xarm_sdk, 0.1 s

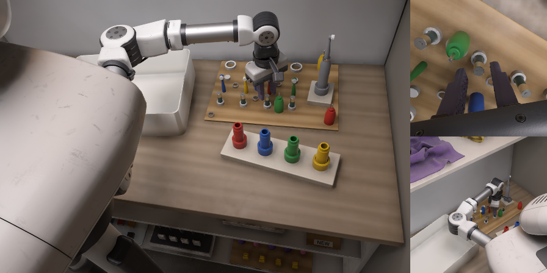R 735 -165 69, 0 -1 -100, -79 61 -1, 30. Base. Camera 52 -391 800, 51 36 -78, 40 -90 -16
arm.set_servo_cartesian([734.6, -165.4, 69.3, -179.6, -0.3, -127.8])
arm.set_gripper_position(232)
base.move(0.0, 0.0, 0.0)

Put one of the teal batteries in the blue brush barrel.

arm.set_servo_cartesian([734.7, -165.4, 60.9, -179.5, -0.3, -127.9])
base.move(-0.3, 0.1, 0.0)
